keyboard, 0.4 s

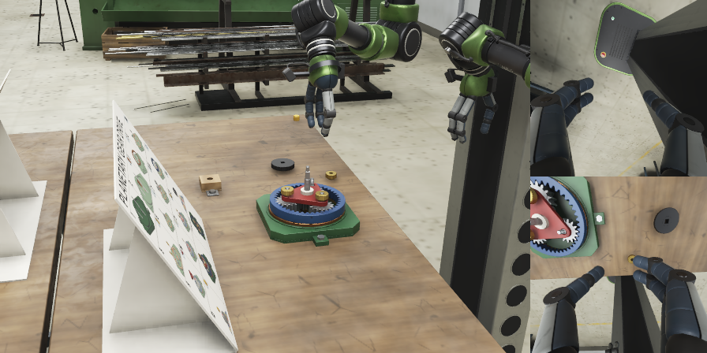R 121 475 1349, 0 100 0, -25 0 97, 40, tips 0 -29 145, 12 28 146, -12 28 147. L 470 510 1406, 1 100 0, 82 0 57, 70, tips 0 44 146, 12 -42 147, -12 -44 146. Base. Camera 622, 0 41 91, 100 0 0

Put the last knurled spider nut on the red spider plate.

R> d1 w1 L> d1 w1 B -44 -30 0.1
